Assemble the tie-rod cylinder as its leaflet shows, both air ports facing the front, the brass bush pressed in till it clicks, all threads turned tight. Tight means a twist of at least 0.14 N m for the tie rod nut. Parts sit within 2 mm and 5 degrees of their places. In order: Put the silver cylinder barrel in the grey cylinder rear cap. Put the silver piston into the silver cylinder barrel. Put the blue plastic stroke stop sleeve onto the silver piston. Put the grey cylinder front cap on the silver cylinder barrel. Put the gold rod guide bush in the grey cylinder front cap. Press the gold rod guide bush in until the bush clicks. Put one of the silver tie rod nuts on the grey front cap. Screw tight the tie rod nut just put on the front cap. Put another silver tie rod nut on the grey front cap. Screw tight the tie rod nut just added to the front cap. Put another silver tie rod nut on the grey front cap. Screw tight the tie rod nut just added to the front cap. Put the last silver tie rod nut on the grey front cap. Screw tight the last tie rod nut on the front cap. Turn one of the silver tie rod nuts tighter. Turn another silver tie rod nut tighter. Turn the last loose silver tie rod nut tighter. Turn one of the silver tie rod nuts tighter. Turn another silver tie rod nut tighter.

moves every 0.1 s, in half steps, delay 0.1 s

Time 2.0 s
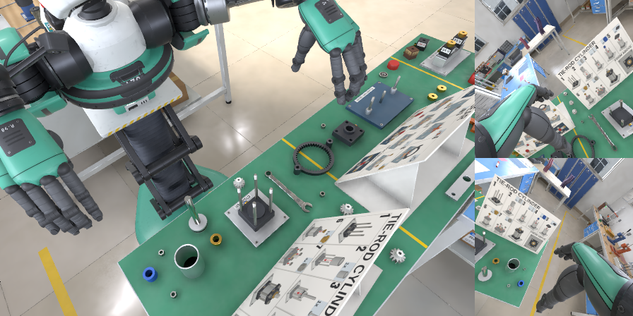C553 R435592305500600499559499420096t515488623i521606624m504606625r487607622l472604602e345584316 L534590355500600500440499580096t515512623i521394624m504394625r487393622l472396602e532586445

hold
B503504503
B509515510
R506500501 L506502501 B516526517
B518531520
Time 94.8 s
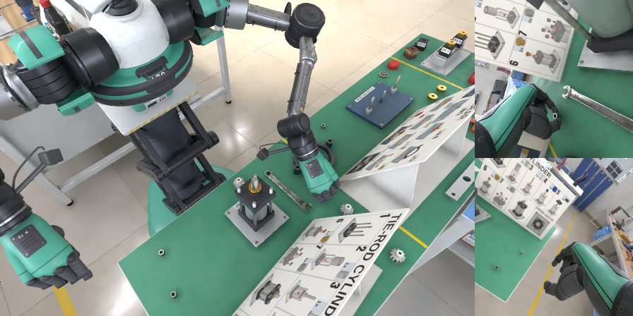C553 R421631289500600500571500429021t515522624i515572625m506543574r490540567l478539560e328599342 L548682349537593508478500598004t514468623i516441624m506456573r490460565l479461559e544617449

Lt501508502i498489502
Lt501500501i499498501
L500504503t501495500i500504500
L498500504t501493500
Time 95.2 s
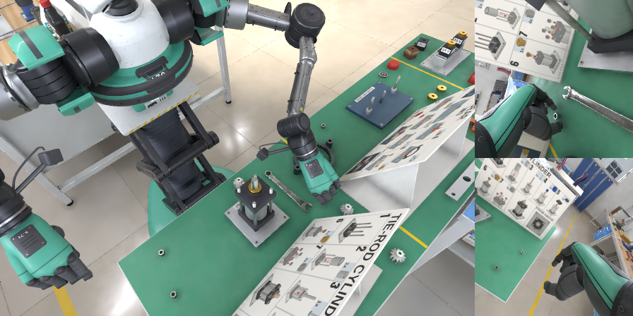C553 R421631289500600500571500429021t515522624i515572625m506543574r490540567l478539560e328599342 L548682349537593508478500598013t514472625i514432626m507456574r490460566l478461560e544617449

Lt501493500i501507500
Lt501495500i501506500
Lt501495500i501506500
Lt500495500i501507500
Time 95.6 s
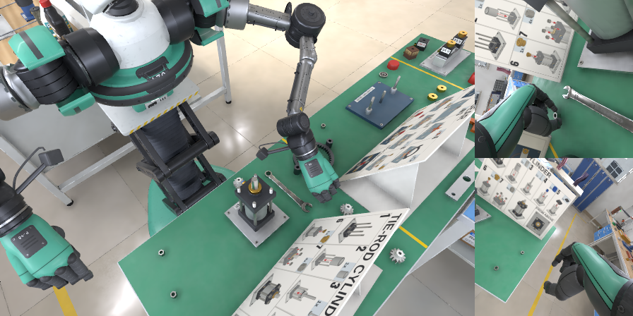C553 R421631289500600500571500429021t515522624i515572625m506543574r490540567l478539560e328599342 L548682349537593508478500598003t515466625i515438626m507456574r490460566l478461560e544617449

Lt500499499i500503499
Lt500494498i501508497m500500499r500500499l501500499
L501502502t501489496i502513495m500500497r500500497l501500497
Lt502485495i503515495
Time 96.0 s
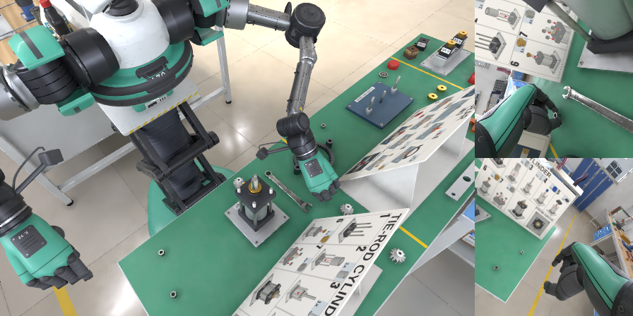C553 R421631289500600500571500429021t515522624i515572625m506543574r490540567l478539560e328599342 L548682349537593508478500598001t515465624i516441626m507456574r490460566l479461559e544617449

Lm500500497r500500497
Lt502485495m500500497r500500497l501500497
Lm500500497
Lt502486495m500500497r500500497
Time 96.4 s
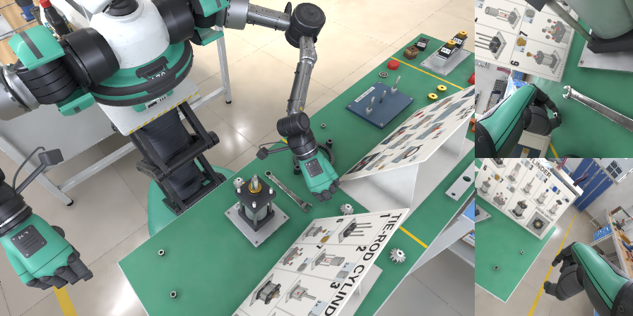C553 R421631289500600500571500429021t515522624i515572625m506543574r490540567l478539560e328599342 L548682349537593508478500598000t515464624i517441626m507456570r490460562l479461556e544617449

L500498500m500500497r500500497l500500498
L500476500
L497450500t502489496i501513495m500500497r500499497l500500498
L486424495500496500500t501493498i500509497m500500497l500499498
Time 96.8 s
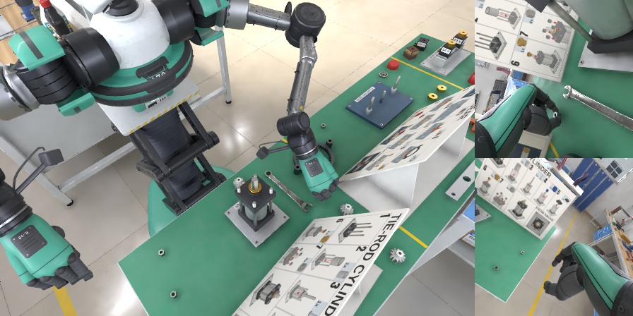C553 R421631289500600500571500429021t515522624i515572625m506543574r490540567l478539560e328599342 L548679349537593509478500598000t515463624i517441626m507456567r491460559l479461553e544615450

L472412493500492500500t501495499i500507498l500499499e505470486
L453408487500486500500t501493498i501507498m500499499r499498500l500499500e504470468
L438412483500482500500t502490497i501508497r499498500l500499500e499474451
L429418480500480500500t502489497i502510497m500499499r499498499l500499499
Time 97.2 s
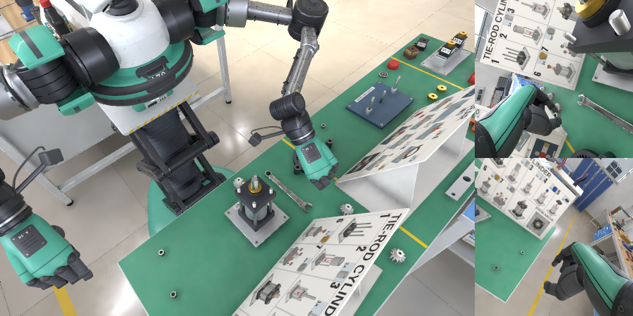C553 R421631289500600500571500429021t515522624i515572625m506543574r490540567l478539560e328599342 L538658347535593511469500595001t515465624i516441626m507455564r490458557l479460552e545609444

L426418480500478500500t502488496i502512496
L420424479503476500500t502487496i502513496l500499499
L415428478503474500500t501486495i502515495
L411436476500474500500e462472401
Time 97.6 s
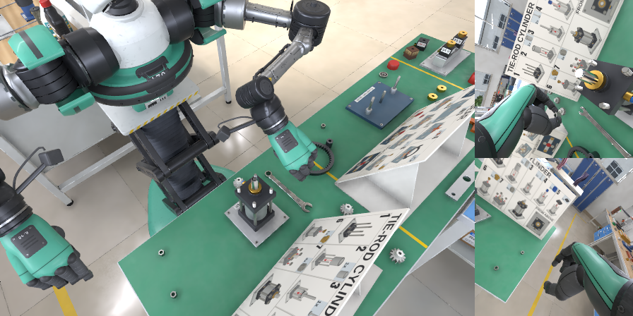C553 R421631289500600500571500429021t515522624i515572625m506543574r490540567l478539560e328599342 L524644343533593517455500590001t516464624i516441626m507455563r490457556l478458551e541605427

L411444476500474500500e456460406
L424462481502478499500t502486495e457456425
L438480483502482499500e463454443
L433492482500480500500e455450441
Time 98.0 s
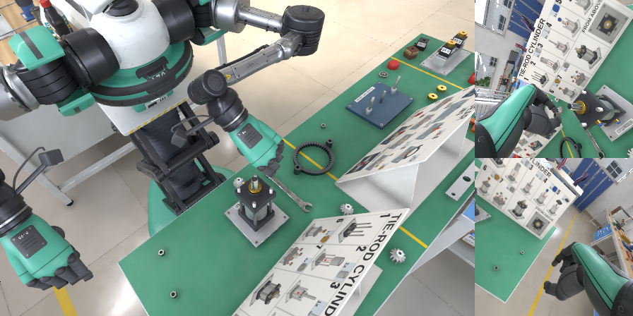C553 R421631289500600500571500429021t515522624i515572625m506543574r490540567l478539560e328599342 L505633338530593523439500579001t515464624i516441626m507455563r490457556l478458551e532596410

L424496481500478500500t501488496i502513495e441444437
L440516482500482500500t501489497i502512496e449450453
L466540490500490500500t501488496i502513495e469470475
L488542497t502486495i503514495e489488491
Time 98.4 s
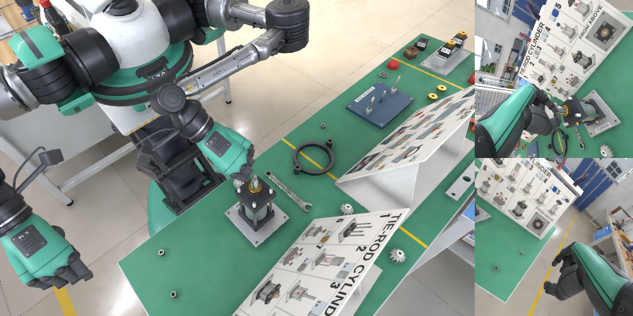C553 R421631288500600500571500429021t515522624i515572625m506543574r490540567l478539560e328599342 L493636335527592527430500571001t515464624i516441626m507455563r490457556l478458551e522586400

L498530501e495494496
L501514502t502488496i502512496e501498502
L500504500t501492498i500508498e501498502
Lt501494498i500506498
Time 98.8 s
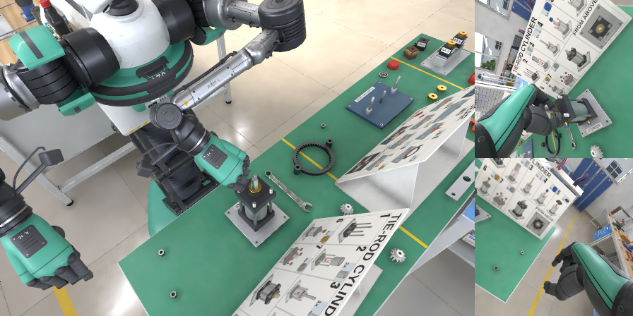C553 R421631289500600500571500429021t515522624i515572625m506543574r490540567l478539560e328599342 L493642335527593526429500571001t515464624i516441626m507455563r490457556l478458551e521586400

Lm500501501r500500501l501501501
hold
Li501507498m500501502
hold
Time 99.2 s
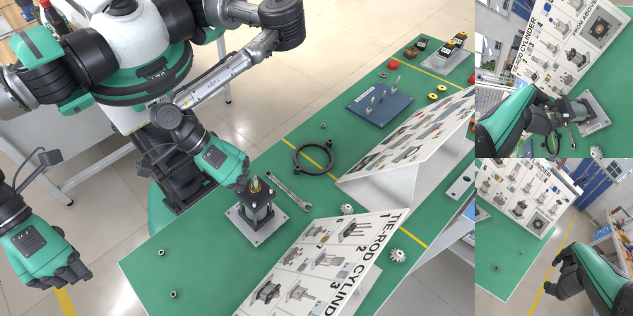C553 R421631289500600500571500429021t515522624i515572625m506543574r490540567l478539560e328599342 L493641335527593526429500571001t515464624i516441626m507456565r490457557l479459552e521585400

hold
L498508501
L498518501
L500520500
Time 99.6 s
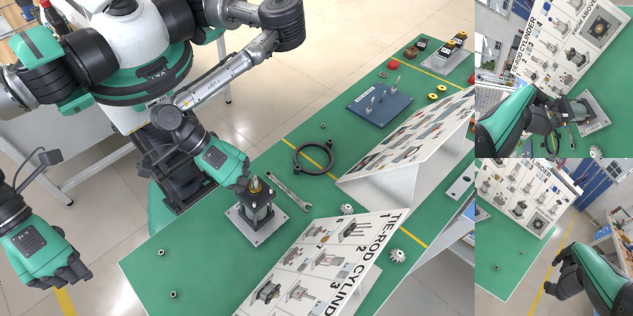C553 R421631289500600500571500429021t515522624i515572625m506543574r490540567l478539560e328599342 L492644335527593526430500571001t515464624i516441626m507456565r490457557l479459552e521586400

L500516500
hold
hold
hold
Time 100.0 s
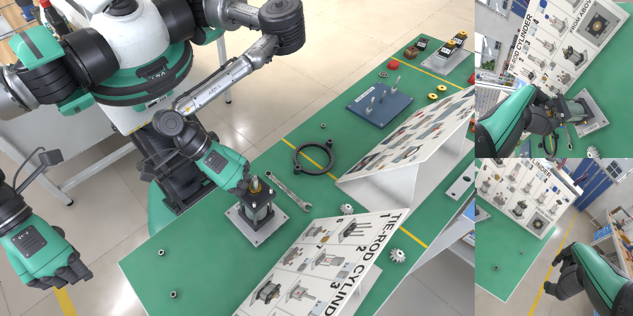C553 R421631289500600500571500429021t515522624i515572625m506543574r490540567l478539560e328599342 L492645335527593526429500571001t515464624i516441626m507456565r490457557l479459552e521587400

L501508502
L501514502
L500510500
L500504500
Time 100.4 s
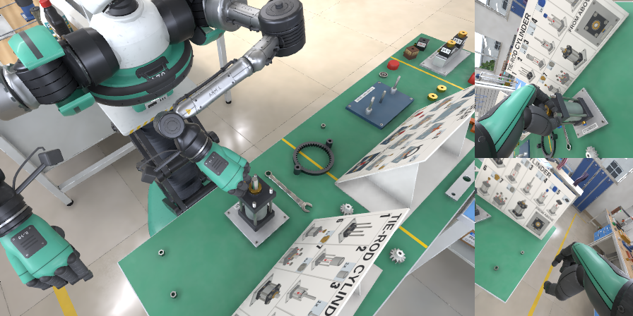C553 R421631289500600500571500429021t515522624i515572625m506543574r490540567l478539560e328599342 L492647335527593526429500571001t516464624i516441626m507456565r490457557l479459552e521588399

Lt500492498i501509497
Lt500491498i501510497m500499499
L501502502501502502500t501488497i502512496m500499498r500500499l500499499
L500502503501516502500t501487496i502513496
L498500504500536500500t502486495i503515495
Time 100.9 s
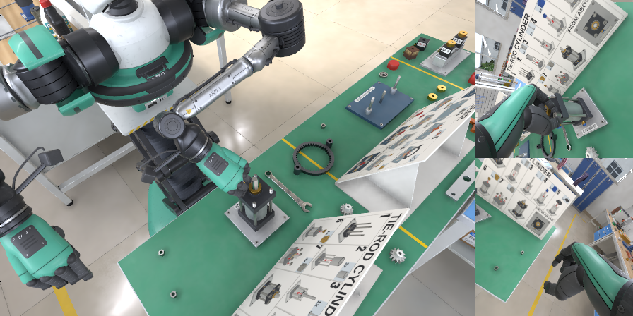C553 R421631289500600500571500429021t515522624i515572625m506543574r490540567l478539560e328599342 L492647335528593525433500574001t515464624i516441626m507455563r490457557l478458551e522588400

L498500504500568500500e541484546
L499502506500596500500
L499502508500610500500r500499499
L499502508500612500500e563500600
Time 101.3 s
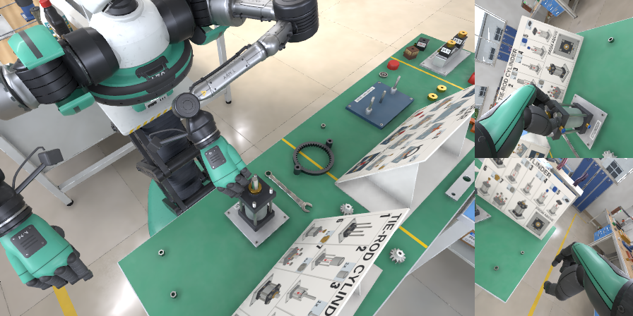C553 R421631289500600500571500429021t515522624i515572625m506543574r490540567l478539560e328599342 L492647335538593504490500599001t516465624i517442626m507455563r490457556l478458551e534586414

L500502507501606502500
L502502506501598502500e533492580
L502502506501588502500
L502502503501578502500
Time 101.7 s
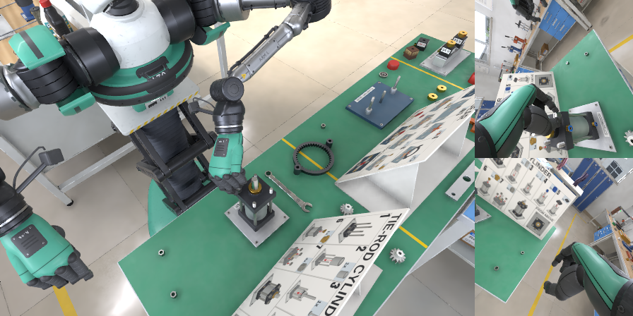C553 R421631289500600500571500429021t515522624i515572625m506543574r490540567l478539560e328599342 L492647336531592479559499581001t516465624i517442626m507455563r490457556l478458551e541585431

L504502502501570502500
L504500502500568503500
L503502500501570502500
L503500500501562502500
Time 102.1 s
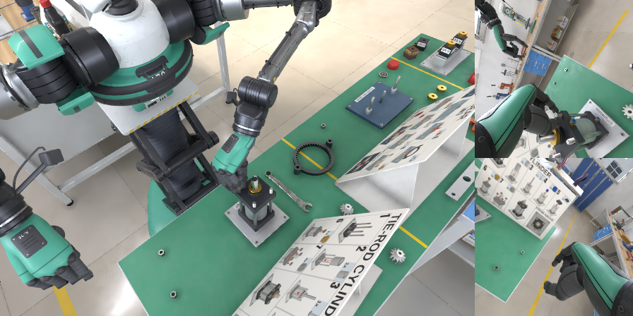C553 R421631289500600500571500429021t515522624i515572625m506543574r490540567l478539560e328599342 L492647336516592466591499541001t516465624i517442626m507455563r490457556l478458551e543590434

L500500500501536502500
L497502500501512502500
Li501512495
L497500500
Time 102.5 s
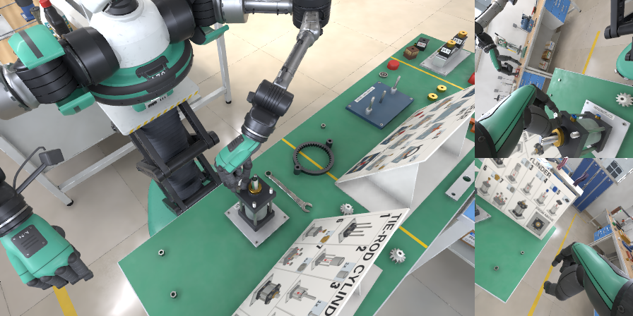C553 R421631289500600500571500429021t515522624i515572625m506543574r490540567l478539560e328599342 L493647336510593463597500526001t516465624i517443625m507455563r490457556l478458551e543594433

L499500498501496502500t500491497i500507497
L500500497501484502500t500498500i501501500
L502502496500470500500t500501500i501499500e500468507
L500502497502452499500t500502500i501499500
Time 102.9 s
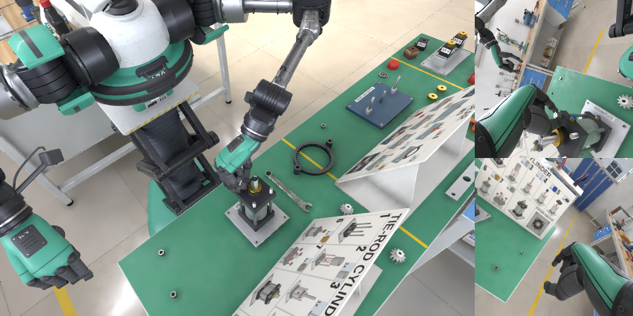C553 R421631289500600500571500429021t515522624i515572625m506543574r490540567l478539560e328599342 L493647336514593465593500536003t516466625i517441626m507455563r490457556l478458551e543591434

L499500498502440499500t500502500i500499500e490432500
L497498500500436500500t500503500i500498500e488452491
L497500500500432500500t501504500i500497500e491484484
L496502498500426500500i500497500
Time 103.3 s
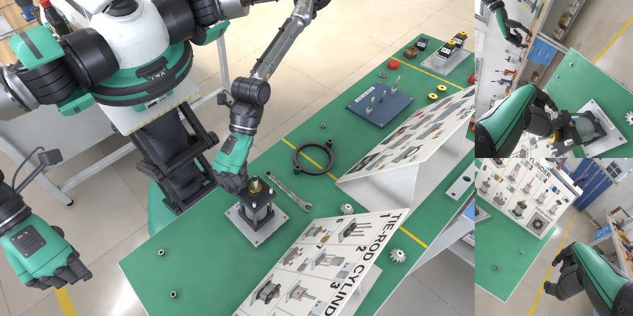C553 R421632289500600500571500429021t515522624i515572625m506543574r490540567l478539560e328600342 L493648336528593476567499574007t515469624i517438626m507455563r490457556l478458551e541582432

L496496495497420500500
L496502495497408500500t500501500i499499500m500501502r500501502l500501501
L497498492497394500500t499499500m500501506r500502504l501502503e454494410
L497496492500388500500m500502507r500504505l501503504e437492397
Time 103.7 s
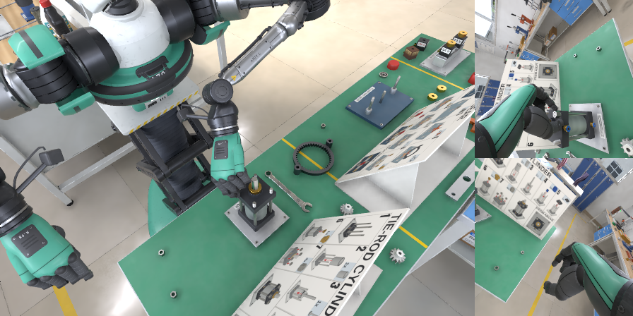C553 R421631289500600500571500429021t515522624i515572625m506543574r490540567l478539560e328599342 L493648335537593502496500600010t516471625i516436626m507456567r490458558l478460553e536581419

L497498492500388500500t499499500i499500500m500502505r500502506l501501505e428500399
L498498494499396498500m499501504r500500504
L499498498500410497500r500499503l500501503
L498498501502444499500r500500502l500500502
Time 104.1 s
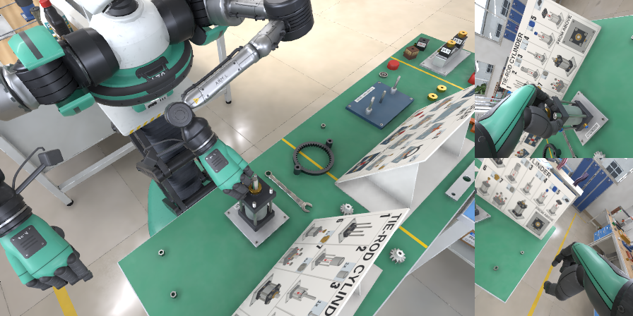C553 R421631289500600500571500429021t515522624i515572625m506543574r490540567l478539560e328599342 L492647335529593523436501577009t516470625i515436626m506458571r490459563l479461557e522583401

Lm500499502r500500502l500500502
Lr500500502
Ll500500501
Lm500499502
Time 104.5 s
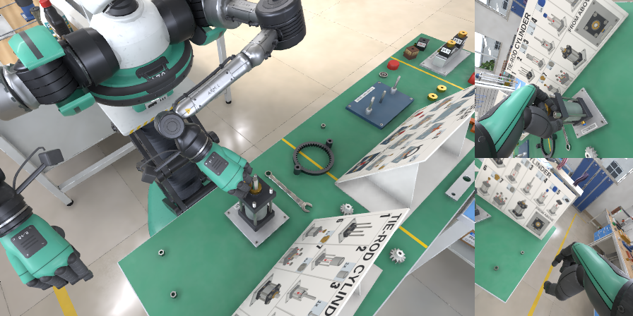C553 R421631289500600500571500429021t515522624i515572625m506543574r490540567l478539560e328599342 L492647335527593526430500571009t516470625i515436626m506457574r490459566l478461559e521584400

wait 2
L501500502
Lt499497500i500504500
Lt499494500i500506500
L500500500500498500500i501507500
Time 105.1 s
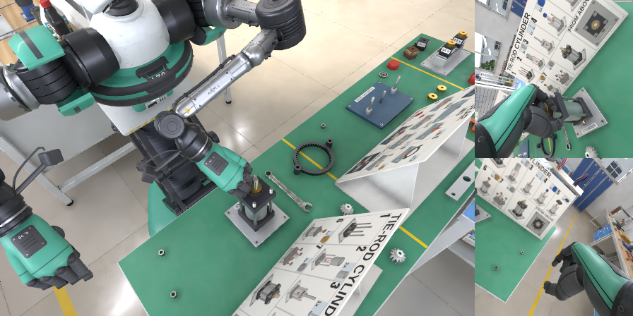C553 R421631289500600500571500429021t515522624i515572625m506543574r490540567l478539560e328599342 L492647335527593526430500571006t515468625i515438626m506456575r490459566l478461559e521584400

L502500499t500495500i500502500
L502500499500502500500t500495500i500501499
L503500500500516500500t501497499i501506498
L501500502500534500500t501492497i502512497m500500498r500500499l501500499
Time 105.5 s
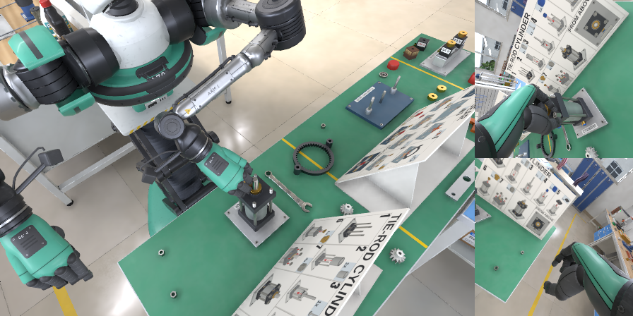C553 R421631289500600500571500429021t515522624i515572625m506543574r490540567l478539560e328599342 L492648335528593525433500574002t515465625i516440626m506456575r490459566l478461559e521584400

L500500503500564500500t502486494i503516495m500500497r500500497l501500497e541484546
L499500506501594502500t501485495m500500497
L500500507501610502500t501483494i502514495m500500497r500500497e567490592
L500500507500612500500m500500497r500500497l501500498
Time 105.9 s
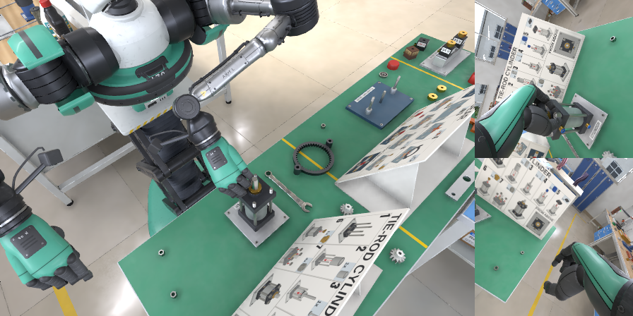C553 R421631289500600500571500429021t515522624i515572625m506543574r490540567l478539560e328599342 L493648335537593505488499599001t515466625i516443626m506456571r490460563l479461557e532581414

L500500507500606500500t501484495m500500497l501499498
L503500508501600502500m500500497r500500497l500499498e534498577
L505500506501590502500m500500497r500500497l500500498e520482562
Re500500500 L505500504500576503500e511494539
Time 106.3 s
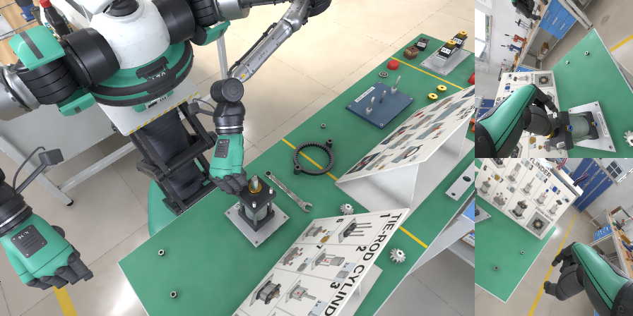C553 R421632289500600500571500429021t515522624i515572625m506543574r490540567l478539560e328599342 L492648336531593479558498581001t515465624i516442626m506456568r490460560l479460554e540580430

L504500502500566503500m500500497r500499497l500499498
L506500501501564502500e513540515
L507498500500568500500
L504500499500566503500m500500497r499499499l500499499
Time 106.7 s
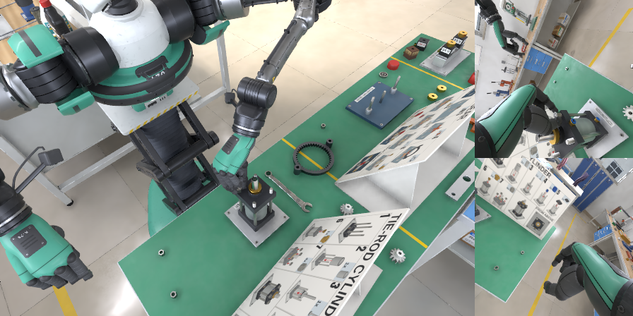C553 R421631289500600500571500429021t515522624i515572625m506543574r490540567l478539560e328599342 L493648336515593466592499538001t516465625i516442626m506456565r490459557l479459552e543587434

L503500500500542503500
L502498499501516502500
Lt499485495m500499499r500499499
L499500498500500500500t499486495i502514495
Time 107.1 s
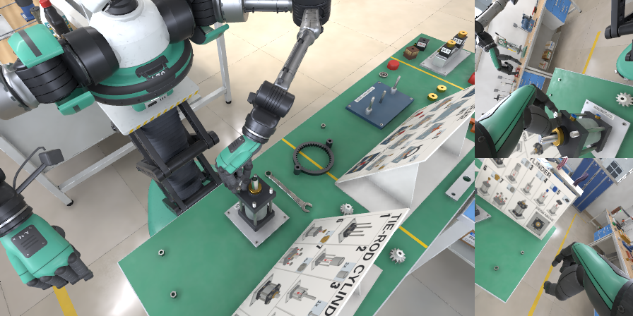C553 R421631289500600500571500429021t515522624i515572625m506543574r490540567l478539560e328599342 L493648336510593464597500526001t516465625i516442626m507455563r490458556l478458551e543592433

Lt499485495i503515495
hold
L502498499500498500500t499489496i502511496
L502498499500488500500t500496499i500504499
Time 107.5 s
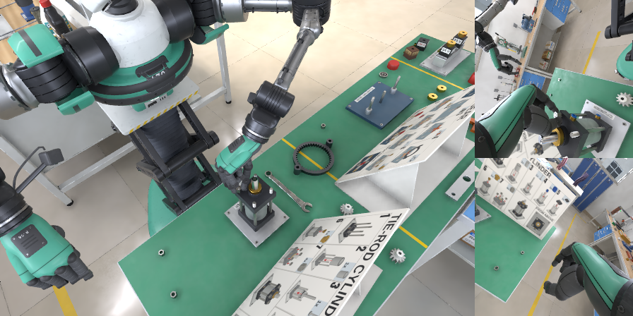C553 R421631289500600500571500429021t515522624i515572625m506543574r490540567l478539560e328599342 L493648336510593464596500527002t516465624i517442626m507455562r490457556l478458551e543592433

L502498499500476500500t500501500i499500500
L502500499500460500500t500501500i499499500e495452504
L500500500502446499500t500502500i499499499
L498500501502440499500t500503500i499499499
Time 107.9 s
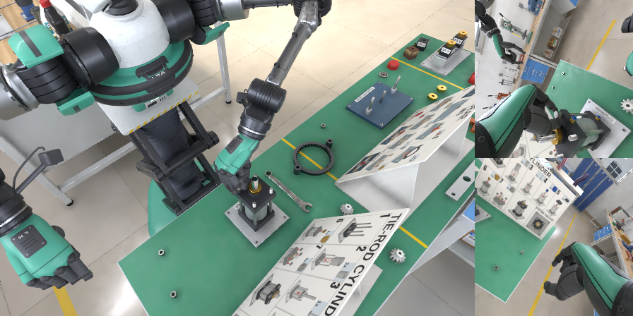C553 R421632289500600500571500429021t515522624i515572625m506543574r490540567l478539560e328599342 L493648335520593469585499552004t516466624i515439626m507455562r490457556l478458551e542583433

L496500501500438500500t500505500i500496499m500500502r500501501l500501501e490468490
Re498500501 L494500499498432501500m500503504r500503503l500502504
L496498498498426501500i500497499m500503506r500502506l500501503e490502465
L496496495497418500500t500501500i500499500m500501504l501501506
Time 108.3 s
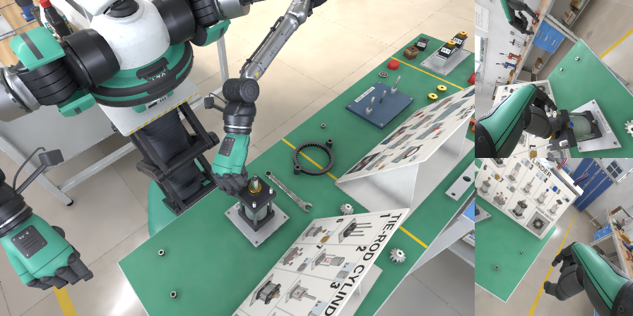C553 R421631289500600500571500429021t515522624i515572625m506543574r490540567l478539560e328600342 L493647336532593482550500586009t516470624i515435625m507457566r490460559l478460554e539578429

L495502494499404498500i500501500m500500504r500500503
L496498491499392498500r500500502l501501504e449492406
L497498492500386500500r500500502l500500502e433494398
L496498495500390500500m500500502r500500502e428502404
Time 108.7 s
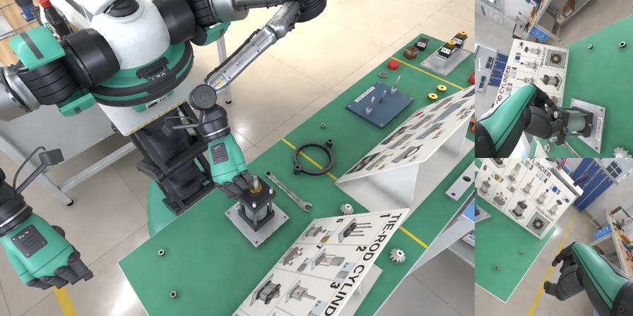C553 R421631289500600500571500429021t515522624i515572625m506543574r490540567l478539560e328599342 L493647335536593509477500597009t515470624i515436625m507457570r490460563l479461559e530578412

L496502498502402499500m500500502r500500502l500500501
L499500498502424499500m500500502r500500502
L498500501502460499500m500500502r500500502
Lm499500502
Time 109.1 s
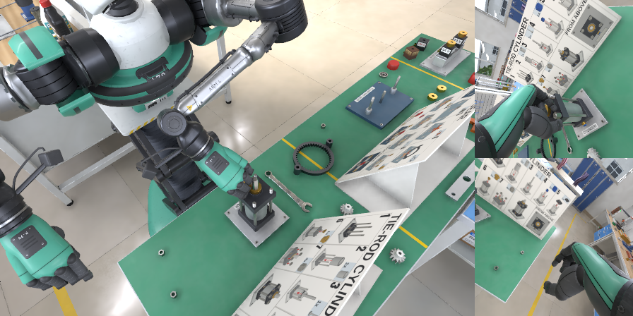C553 R421632288500600500571500429021t515522624i515572625m506543574r490540567l478539560e328599342 L492647335526593526430500571009t515470624i515436625m507457572r490460566l478461560e520581400

L500500503502498499500
Lm500499502
Lm500499501
hold
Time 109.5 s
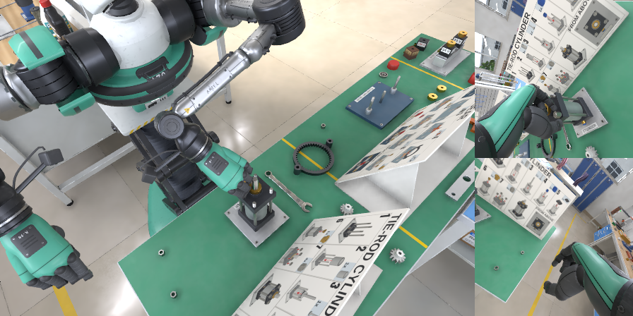C553 R421631289500600500571500429021t515522624i515572625m506543574r490540567l478539560e328599342 L492647335527593527429500571009t515470624i515436625m506457574r490460566l479461560e519581400

hold
L501500502t500496500i500504500
L501500502500498500500t500495500i500505500
L503500500i500505500
L502502499t500496500
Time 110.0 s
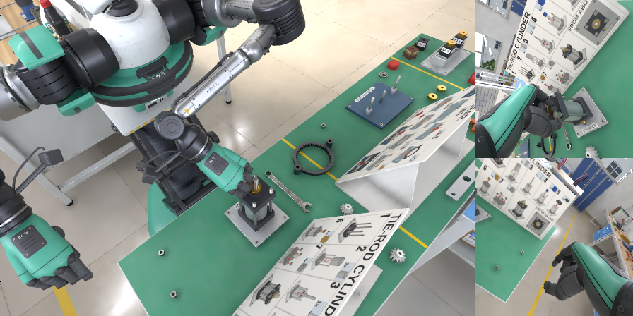C553 R421631289500600500571500429021t515522624i515572625m506543574r490540567l478539560e328599342 L493647335527593527429500570003t515466624i515439626m506457574r490460566l479461560e519581399

Lt500496500i500500499
L500500500500504500500t500498499i501504499
L501500502500518500500t501493497i502509497m500500498r500499499l500500499
L501500502501536502500t501488496i502514496m500500497r500500497l501500497e523488525
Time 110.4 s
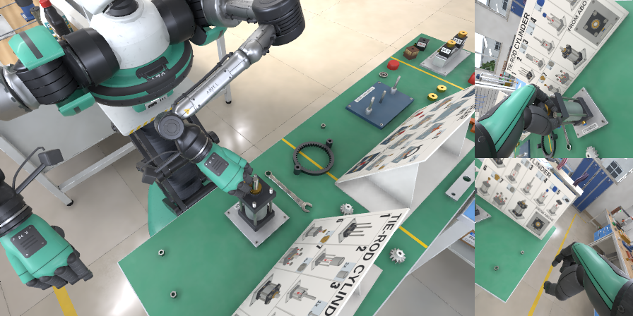C553 R421631289500600500571500429021t515522624i515572625m506543574r490540567l478539560e328599342 L493648335528592525433500574002t515465624i516441625m506456574r490460566l478461559e520581400

L500500503501568502500t501491497i502510497m500500497
L499498506500596500500t500490497i501510497m500500497r500500497e562486574
L500498507498610501500t501488496m500500497r500500497l501500498
L500500507500612503500t501486495i501511496m500500497l501500498e566502600
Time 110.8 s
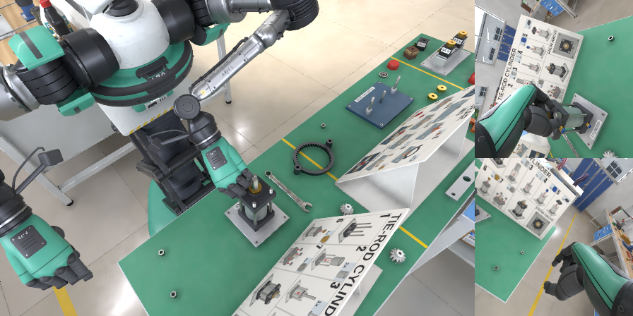C553 R421631289500600500571500429021t515522624i515572625m506543574r490540567l478539560e328599342 L493648335538593504490499600001t516466624i516442625m506456570r490460562l479461556e532578414

L502500506500604500500i502512495m500500497r500500497l500500498
Re500500500 L502500506500596500500m500500497r500500497l500500498e533494575
L504500505501586502500m500500497l500500498
L505498504501572502500t501487496i502513496m500500497r500499497l500499498
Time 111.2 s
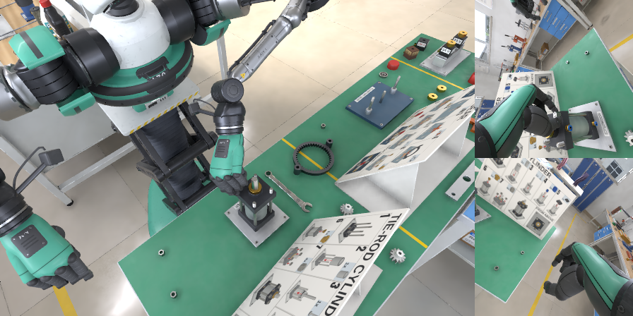C553 R421631289500600500571500429021t515522624i515572625m506543574r490540567l478539560e328599342 L493648336530593477563499577001t516464624i516442625m506456566r490460559l479461553e539578430

L504498502500564503500
L504498502500560503500m500499497l500499498
L506498501501562502500
L506500501501566502500r499499499l500499499
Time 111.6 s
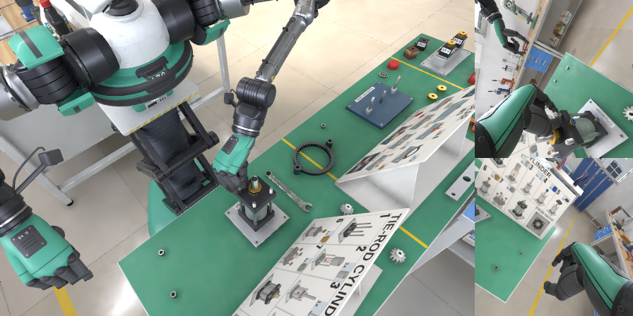C553 R421631289500600500571500429021t515522624i515572625m506543574r490540567l478539560e328599342 L493648336518593467588499547001t516464624i516441626m506455563r490459557l479459552e542584433

L503498500500550503500
L503498500500522503500
L500498500500506500500t500488496i502513495r500498499
Lt499493498i501509497
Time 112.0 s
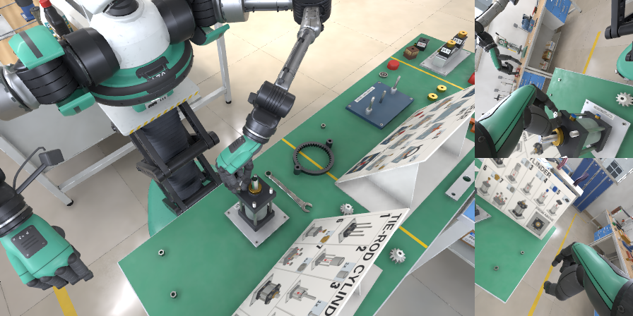C553 R421631289500600500571500429021t515522624i515572625m506543574r490540567l478539560e328599342 L493648336510593464597500525001t516465624i516442625m506455563r490458556l478459551e543590433

Lt499496499i501505498r500499500
L500498500500492500500t500498499i501502499
L503498500500480500500t500499500i500499500r500501500
L503498500500464500500t500500499e496456508
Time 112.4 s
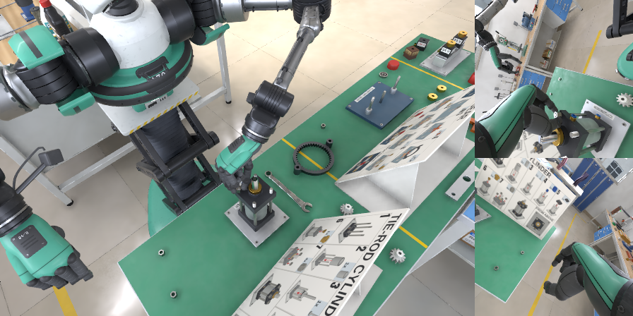C553 R421631289500600500571500429021t515522624i515572625m506543574r490540567l478539560e328599342 L493648336512593465595500532003t516465624i516440626m506455563r490457556l478459551e543589433

L498498501500450500500t500502500i499499500
L497500500500442500500t500503500i499499500
L496500501500440500500t500504500i499498499
L494500499500438500500t500502500i500499499e491484484
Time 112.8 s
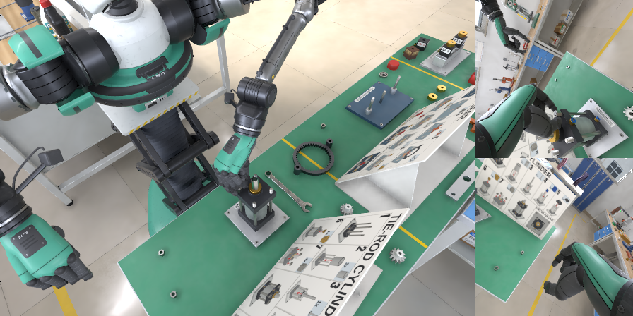C553 R421631289500600500571500429021t515522624i515572625m506543574r490540567l478539560e328599342 L493648336525593472575500567007t516467624i515437626m506455563r490458556l478459551e540575433

L496500498500432500500e499522476
L498498497498428501500i500499500m500500501r500500501
L496496495497416500500t500501500m500500502r500501502l500501501
L495498494499400498500m500501505r500500503l500500503e459496416
